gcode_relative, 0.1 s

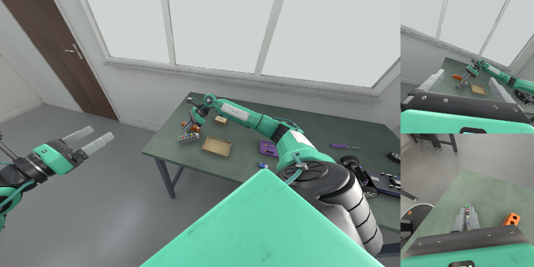R 625 -295 897, 20 68 -71, 96 -28 0, 9. L 522 41 1129, 44 -90 -7, -87 -44 22, 110. Camera 122 -48 1404, 59 -41 -70, -57 -82 0

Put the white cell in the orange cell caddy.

T1 G91 G1 X8.2 Y-13.8 Z11.3 A0.2 B-0.1 C-3.0 S0.0
